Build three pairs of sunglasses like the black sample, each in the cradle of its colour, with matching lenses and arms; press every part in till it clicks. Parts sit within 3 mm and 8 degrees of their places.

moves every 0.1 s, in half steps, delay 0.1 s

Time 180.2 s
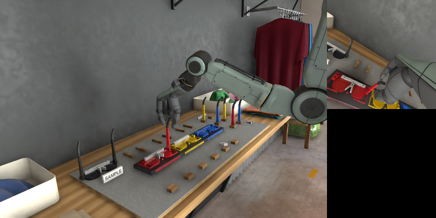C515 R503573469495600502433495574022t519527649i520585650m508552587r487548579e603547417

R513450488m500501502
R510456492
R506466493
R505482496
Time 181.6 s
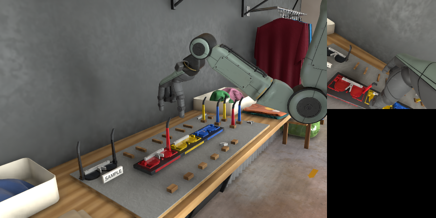C515 R506559466495600502433495574066t519499650i519616651m508553590r487548579e601546417

hold
hold
hold
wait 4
R507500517t500504501i500495501
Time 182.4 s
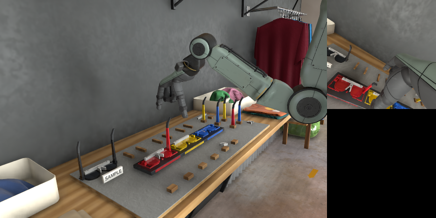C515 R506559466495600502433495574082t520488648i520625648m508553590r487548579e601546417

R516500539t500508501i500490502
R528500570500498500500t500510501i500488502
R537498597499496498500t499510500i500489501
R545498616t499510500i500489500
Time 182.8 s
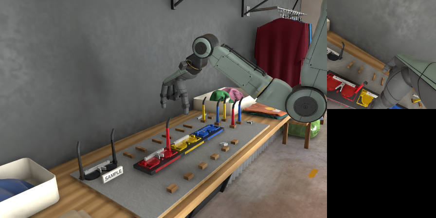C515 R510559477496600502432496573067t520497649i520613650m508553590r487548579e602546419

R549500622499498498500t500511500i500490500
R550500624501496497500t500509499i500491495
R550498624t500510493i500491489
R549500622502498499500t501510486i502491484
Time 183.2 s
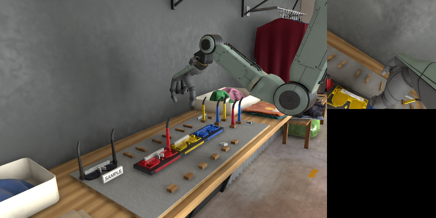C515 R521559504497600501429497571047t520510648i520599647m508553590r487548579e599544429

R548500623502498499500t501509484i502491485
R548500625502498499500t502506488i502491492
R548498625499496498500t501506493i501491497
R548498623t501508497i501490500
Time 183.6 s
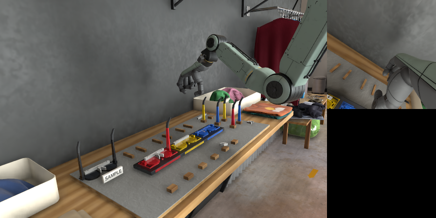C515 R532559532497600500428498569029t522522631i522586631m508553590r487548579e598540445

R549498622502498499500t501510498i501495499
R549500622502498499500i501495499
R547498621502496499500t500505500i500496500
R542498610t500506500
